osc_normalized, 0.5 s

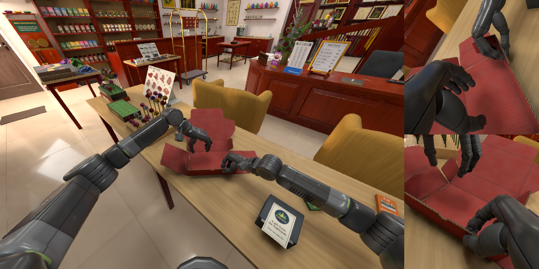R 487 -90 857, 0 47 -88, 94 30 15, 0, tips 15 39 124, 19 52 124, 8 51 124, -12 48 121, -28 51 110. L 550 25 922, 0 -1 -100, -23 97 -1, 52, tips 15 -13 124, 21 -81 126, 4 -80 125, -12 -81 122, -27 -83 109. Base. Head 2 38. Camera 98 0 1399, 77 2 -64, 3 -100 0

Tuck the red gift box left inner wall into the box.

[-0.001, 0.003, 0.001, 0.000, 0.000, 0.000, 1.00, 0.006, 0.000, -0.006, 0.000, 0.000, 0.000, 0.000, -0.006, -0.006, -0.004, -0.008, -0.003, 0.000, 0.000, 0.000, -0.001, -0.022, -0.526, 0.012, 0.001, -0.003, -0.07, 0.000, 0.000, 0.000, 0.000, 0.000, 0.000, 0.000, 0.000, 0.000, 0.000, 0.000, 0.000, 0.000, 0.000, 0.000, 0.000, 0.000, 0.000, 0.000, 0.000]
